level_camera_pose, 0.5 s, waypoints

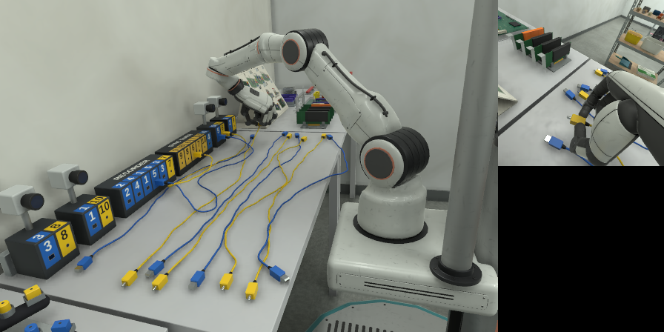R 14 370 1393, -2 94 34, 100 5 -8, 2, tips 24 50 154, 26 82 156, 9 64 89, -14 61 80, -31 59 72. Base. Camera 429, -3 36 93, 100 8 0
R504593598498594534600505492002t500500500i500500500m500500500r500500500l500500500 B500500500

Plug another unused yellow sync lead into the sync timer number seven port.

R496591593480594528595512529001t502512495i502488494m500500501l501500500 B500500501
